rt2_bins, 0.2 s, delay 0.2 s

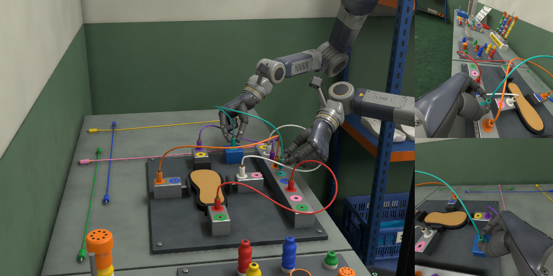R 521 -180 79, 24 59 -77, 91 -42 -4, 2, tips 13 36 124, 17 59 126, 6 45 63, -10 43 56, -22 42 51. L 477 19 87, 77 -26 -58, -26 -96 10, 2, tips 13 -34 124, 17 -56 125, 6 -45 63, -10 -43 56, -22 -42 51. Base. Camera 1077 952 593, -36 -85 -38, -92 39 0

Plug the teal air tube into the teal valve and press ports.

0 128 128 128 128 128 128 255 127 125 129 128 130 128 128 128 128 128 128 128 128 128 128 128 128 128 128 128 128 254 128 128 128 128 128 128 128 128 128 128 128 128 128 128 128 128 128 128
